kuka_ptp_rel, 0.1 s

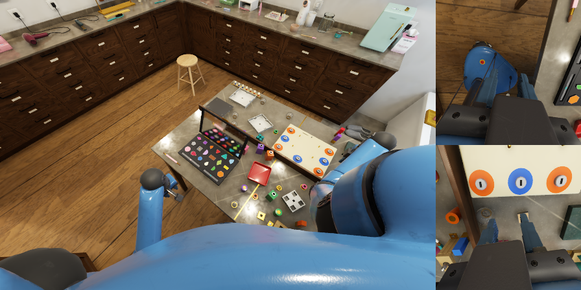R joints 64 28 78 1 -105 -111, 316 -682 103, 2 0 -100, 74 -67 1, 42. L joints -11 -15 129 0 -108 46, 348 161 93, 11 -3 -99, 57 -82 9, 37. Torso joints 763. Base. Camera 99 -13 825, 53 -10 -84, -18 -98 0

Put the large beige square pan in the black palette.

R: PTP_REL {A1 0.55, A2 2.03, A3 -3.57, A4 -0.01, A5 1.55, A6 -0.57}
L: PTP_REL {A1 0.07, A2 -0.01, A3 0.00, A4 0.02, A5 0.01, A6 -0.06}
